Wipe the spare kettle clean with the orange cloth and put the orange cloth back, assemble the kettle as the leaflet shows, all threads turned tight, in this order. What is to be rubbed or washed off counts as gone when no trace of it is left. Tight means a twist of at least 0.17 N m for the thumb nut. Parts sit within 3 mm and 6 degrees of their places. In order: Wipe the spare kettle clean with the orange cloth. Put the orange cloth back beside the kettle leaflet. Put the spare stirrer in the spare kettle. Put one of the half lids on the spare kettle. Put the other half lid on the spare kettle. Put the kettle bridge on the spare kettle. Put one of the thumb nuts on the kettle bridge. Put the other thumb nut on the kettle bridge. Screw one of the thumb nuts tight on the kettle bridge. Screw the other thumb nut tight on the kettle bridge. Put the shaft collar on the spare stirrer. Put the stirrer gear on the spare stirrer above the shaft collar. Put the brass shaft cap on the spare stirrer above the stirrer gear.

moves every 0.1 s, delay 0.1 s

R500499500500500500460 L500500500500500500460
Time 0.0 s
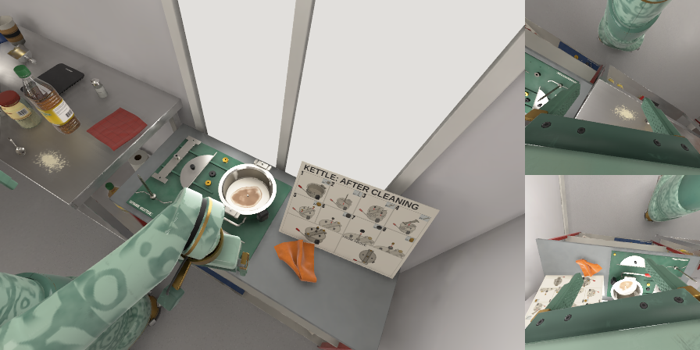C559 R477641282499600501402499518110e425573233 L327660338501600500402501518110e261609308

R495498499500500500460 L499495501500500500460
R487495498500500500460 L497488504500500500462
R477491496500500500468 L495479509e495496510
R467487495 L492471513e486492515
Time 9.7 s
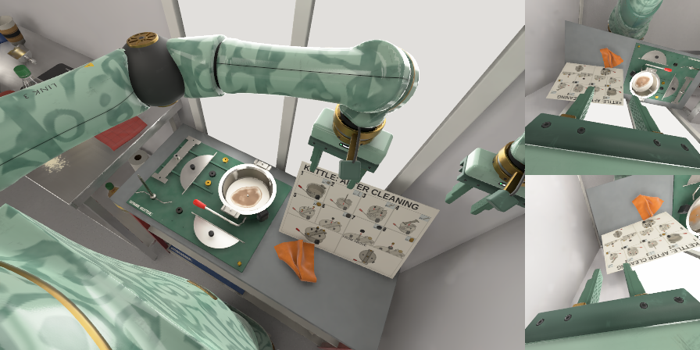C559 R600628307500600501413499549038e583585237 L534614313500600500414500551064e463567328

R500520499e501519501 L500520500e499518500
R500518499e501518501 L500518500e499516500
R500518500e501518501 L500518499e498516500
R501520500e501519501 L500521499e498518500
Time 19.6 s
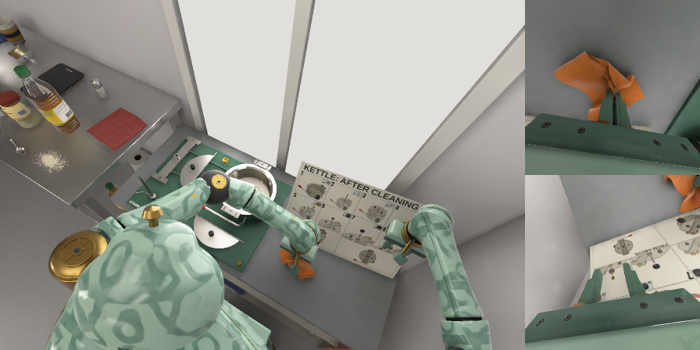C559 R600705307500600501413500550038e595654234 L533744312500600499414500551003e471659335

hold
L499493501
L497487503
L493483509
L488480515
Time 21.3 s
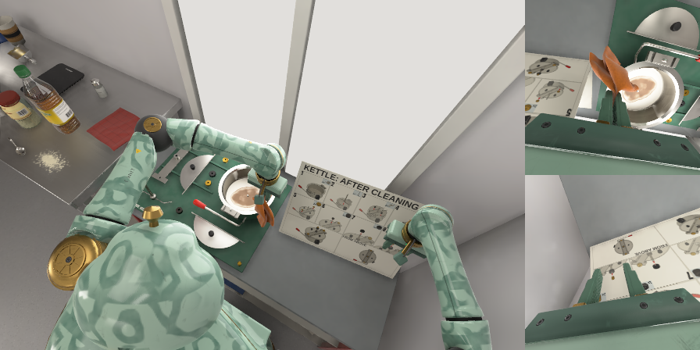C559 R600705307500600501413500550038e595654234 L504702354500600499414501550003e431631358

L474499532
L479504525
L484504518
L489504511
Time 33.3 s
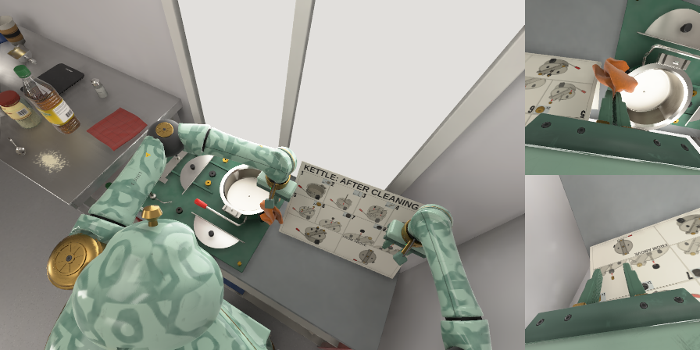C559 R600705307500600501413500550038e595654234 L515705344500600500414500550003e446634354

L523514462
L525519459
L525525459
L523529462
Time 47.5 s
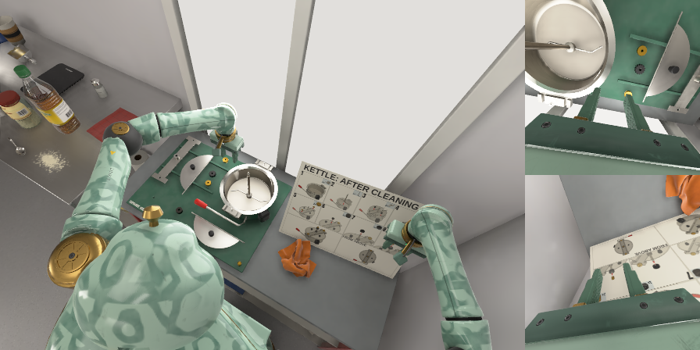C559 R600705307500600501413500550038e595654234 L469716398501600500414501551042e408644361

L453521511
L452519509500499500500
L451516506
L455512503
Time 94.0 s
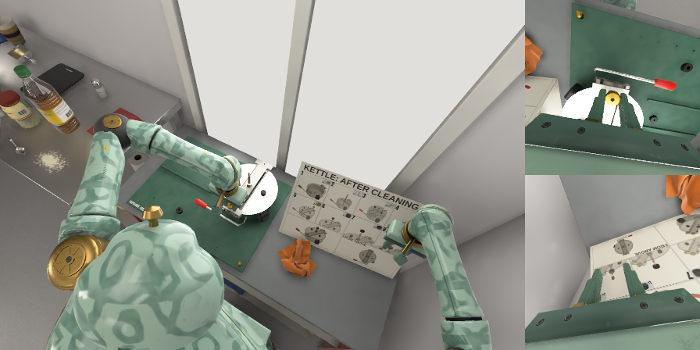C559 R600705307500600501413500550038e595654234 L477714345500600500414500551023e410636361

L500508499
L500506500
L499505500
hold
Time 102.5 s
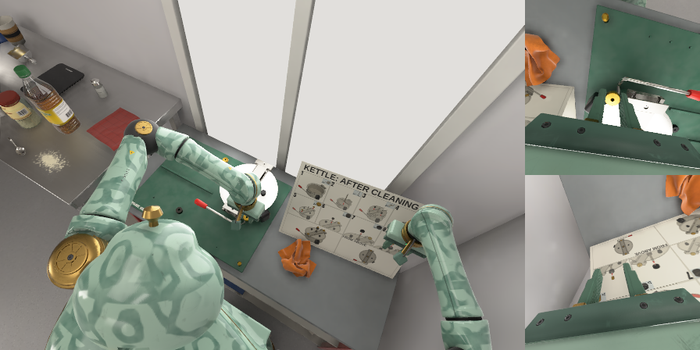C559 R600705307500600501413500550038e596654234 L491720338501600500414500551023e426639360

hold
L498500500
hold
L499499501
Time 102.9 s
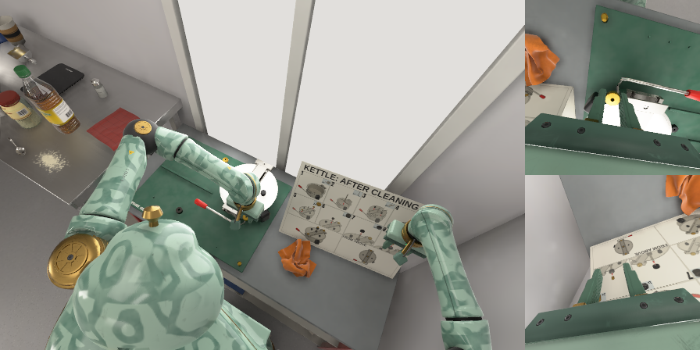C559 R600705307500600501413500550038e596654234 L490720338501600500414500551023e425639360

L499499501
hold
L499498499
L500492499
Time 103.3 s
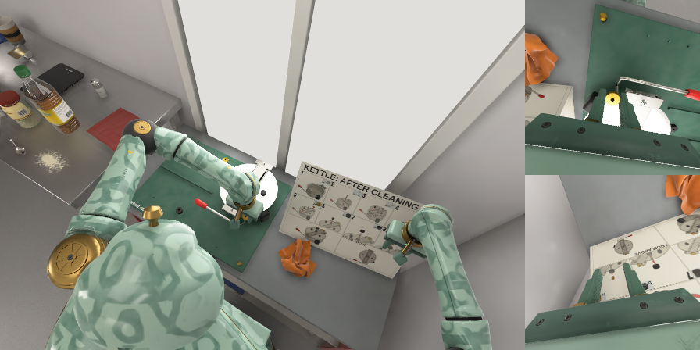C559 R600705307500600501413500550038e595654234 L490720338501600500414500551023e425639360

L501486499
L499483501
L494483504
L486488509
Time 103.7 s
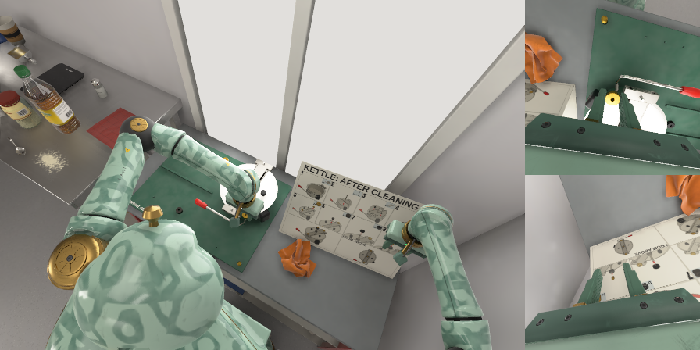C559 R600705307500600501413500550038e595654234 L490714339501600500414500551023e423634360

L479494513
L478498514
L481499512
L487499508
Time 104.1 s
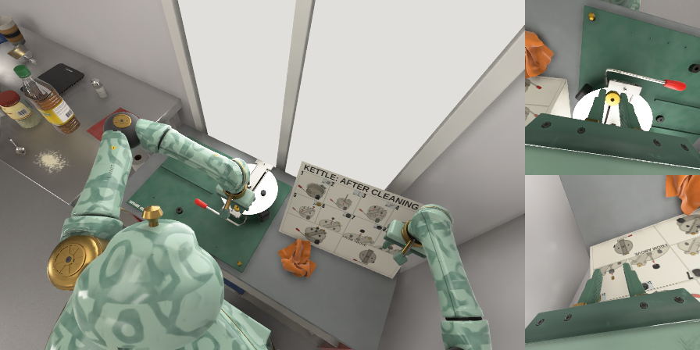C559 R600705307500600501413500550038e595654234 L481711345501600500414501551023e412634361

L492499505
hold
hold
hold
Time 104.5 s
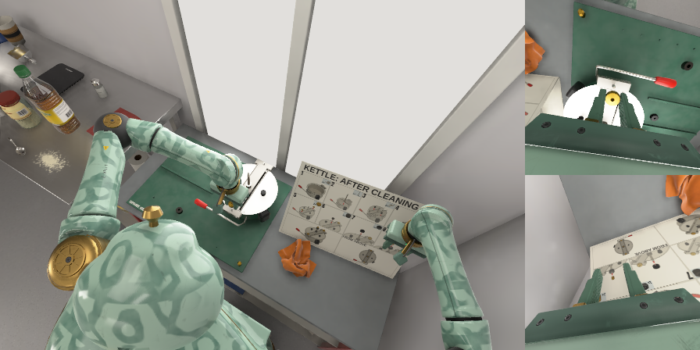C559 R600705307500600501413500550038e596654234 L479711347501600500414500551023e410634361

hold
hold
L498506498
L497513497
L498513498
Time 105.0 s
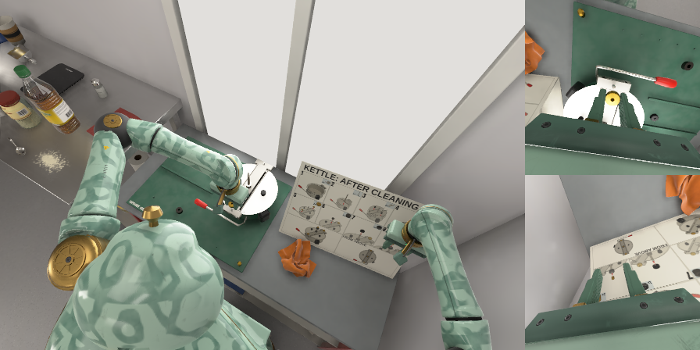C559 R600705307500600501413500550038e595654234 L478713346500600500414500551023e410636361

L499510499
L499508499
L500506499
L500503500
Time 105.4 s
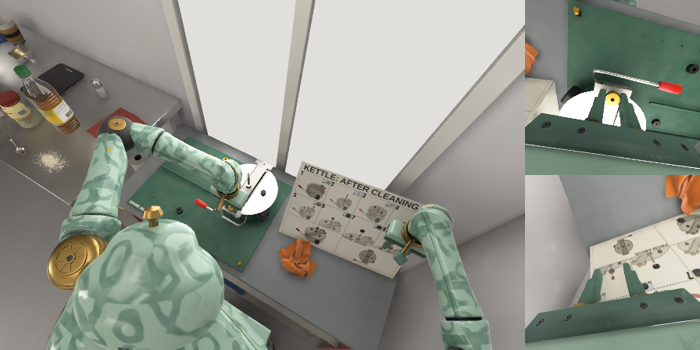C559 R600705307500600501413500550038e595654234 L478718346500600500414500551023e411638361

hold
hold
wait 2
L500501499
L500502499500500500510
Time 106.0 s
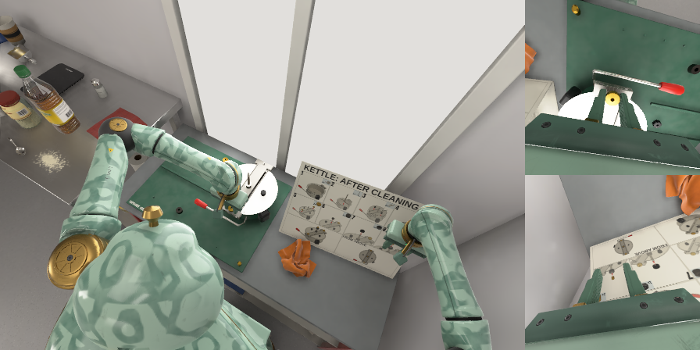C559 R600705307500600501413500550038e595654234 L478718346501600500414500551023e411639361

L500501500500500500509
hold
hold
L499498499
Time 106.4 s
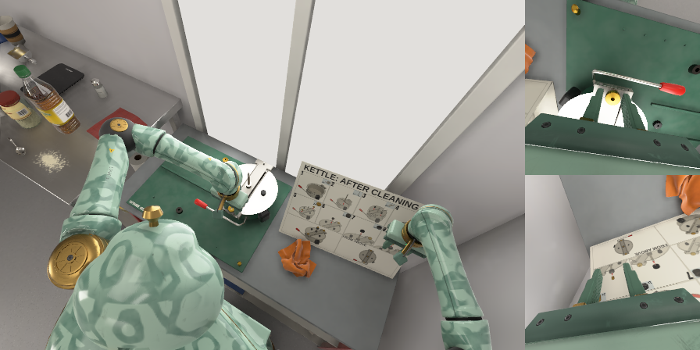C559 R600705307500600501413500550038e595654234 L478719346500600500414500551032e411639361

L499492500
L499485501
L498482508
L497484517500500500512
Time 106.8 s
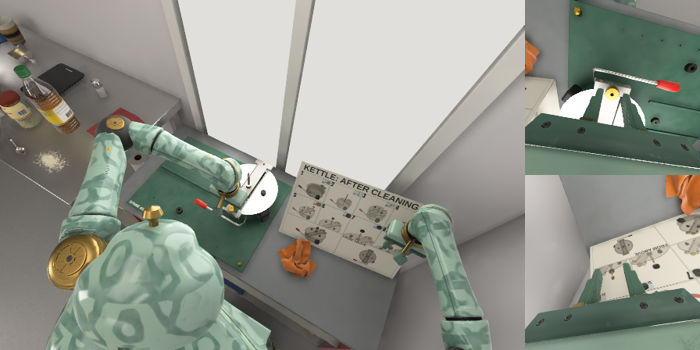C559 R600705307500600501413500550038e595654234 L477714347500600500414500551032e409636361

L494488530
L492491541
L490496548
L490500550
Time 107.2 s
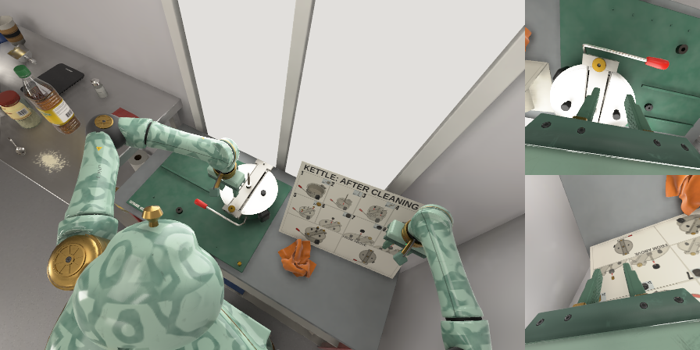C559 R600705307500600501413500550038e596654234 L474710367501600500414501551044e404635360

L490504551
L490507552
L489512551
L490516550
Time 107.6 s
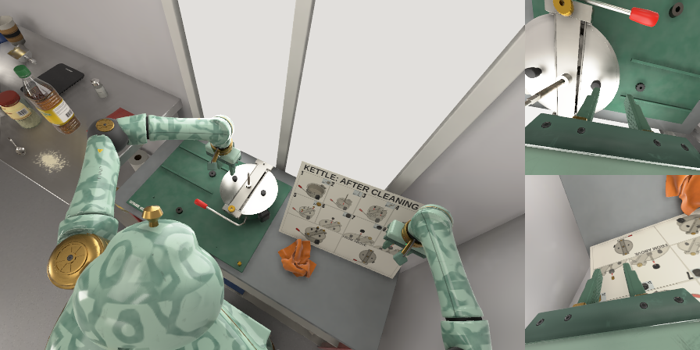C559 R600705307500600501413500550038e595654234 L471713387501600499414501551044e405640361

L490520548
L491524545
L493529540
L494532533
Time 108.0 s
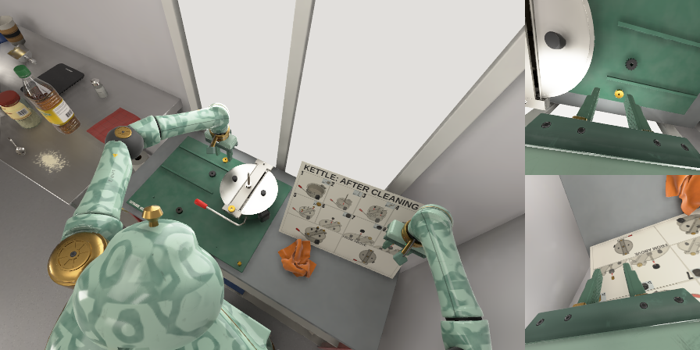C559 R600705307500600501413500550038e595654234 L467724407501600499414501551044e414650361

L496531521502500501500
L498527512
L500519505
L501513501
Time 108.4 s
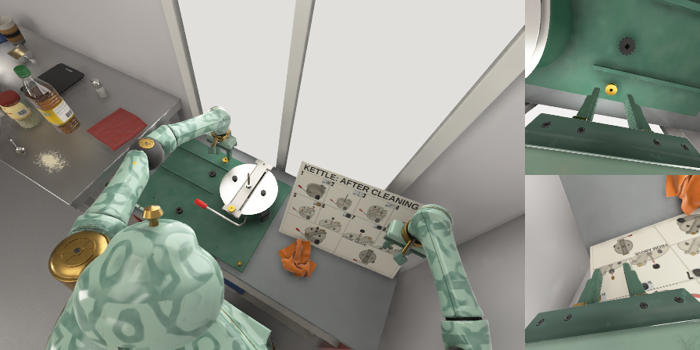C559 R600705307500600501413500550038e596654234 L466736414500600500414500551044e423658359

hold
L500502500
hold
hold
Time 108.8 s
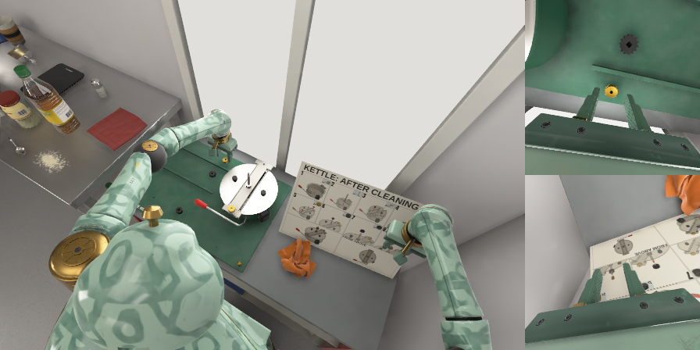C559 R600705307500600501413500550038e595654234 L466737414500600500414500551044e423659359

hold
L501506500
L501513500
L501514499
L501510499
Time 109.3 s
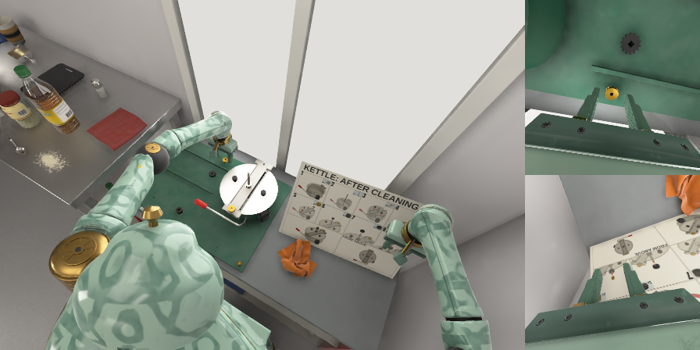C559 R600706307500600501413500550038e595654234 L466742414500600500414500551044e426662358

L500506500
L500503500
hold
L500501499
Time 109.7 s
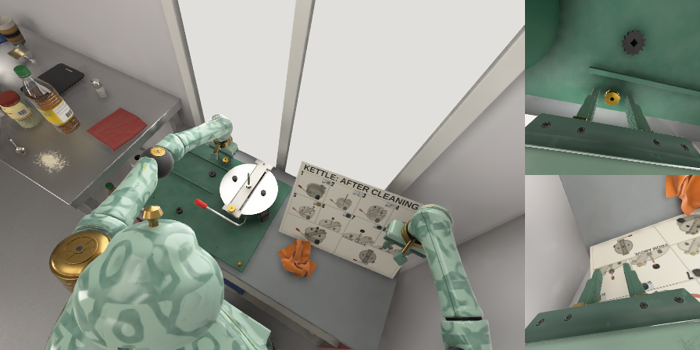C559 R600705307500600501413500550038e595654234 L466743414500600500414500551044e427664357

L500501499500500500460
L500501499500500500460
L499501500500500500464
hold
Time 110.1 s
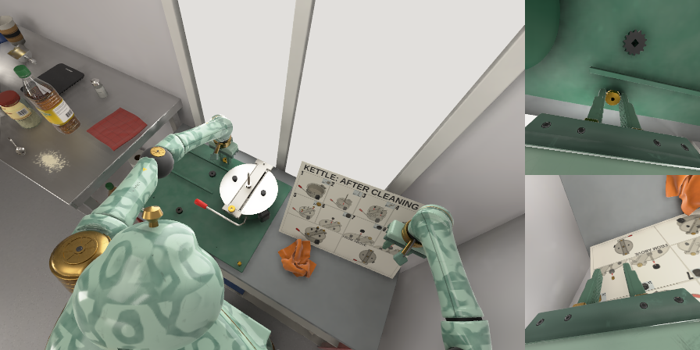C559 R600705307500600501413500550038e596654234 L467743414500600500414500551024e427664357

hold
hold
R492500503500499500497 L500494500
R482500506500498500497 L502486499500499500500
R472500508500495500500 L508478495500494500500e493482505
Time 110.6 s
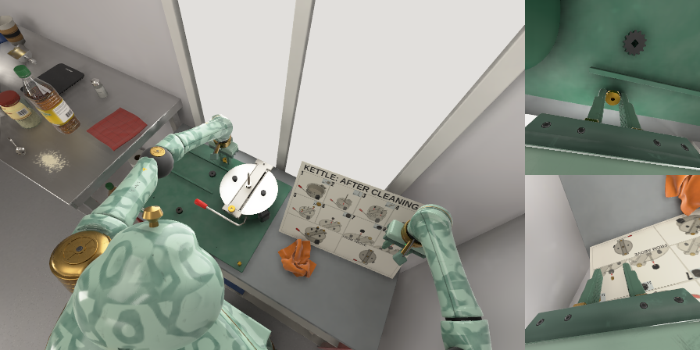C559 R596706308500600501412500548035e595654236 L467741414500600500414500550024e426662358

R464501510500491500500 L514473492500488500500
R457503513500484500500 L517473490499481500500
R453503515500477500500 L519475489499474499500
R452503516500472500500 L521475489500470499500
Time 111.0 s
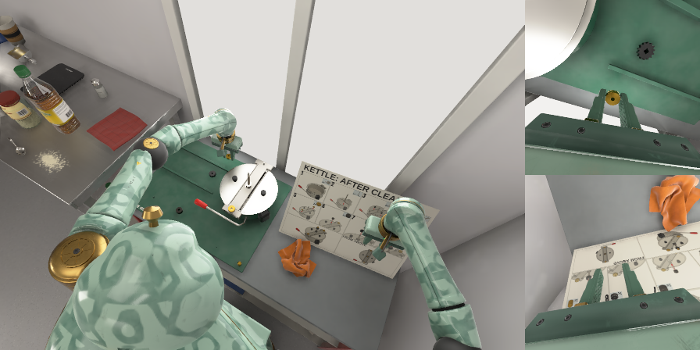C559 R581707313500600501405500531035e593656243 L473731410500600500404500530024e425654360

R453502515500469500500 L522474489500469500500
R454502514500468500500 L523474488499468500500
R454503514500468499500 L523475487499468500500e512480498
R454503514500468499500 L523477487500468499500
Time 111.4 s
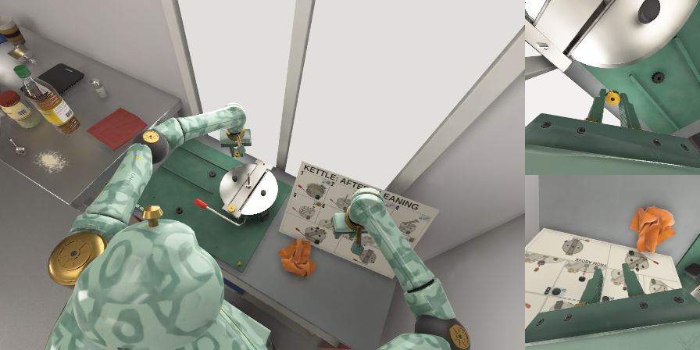C559 R560708319500600501401500484035e588659255 L483720405500600500402500482024e429646360

R454502514499468500500 L524477487500468499500
R454502514499468500500 L525479487499468500500
R454502515500468499500 L525482487499470500500
R454502514500468499500e473512529 L526487488500475500500
